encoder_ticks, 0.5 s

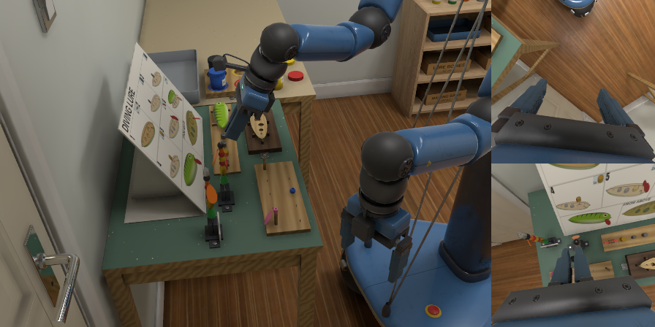R joints -29 30 80 -18 -88 -142, 637 21 206, 46 -9 -88, -20 -98 0, 11. L joints 22 13 97 0 -110 3, 478 376 132, 0 0 -100, -42 91 0, 94. Torso joints 742. Camera 814 897 814, -18 -77 -62, -96 26 -5
1713,2385,2964,1846,1043,430,11,2299,2198,3149,2050,796,2084,94,742

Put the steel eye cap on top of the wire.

1748,2419,2913,1864,1076,388,9,2299,2198,3149,2050,795,2084,94,742
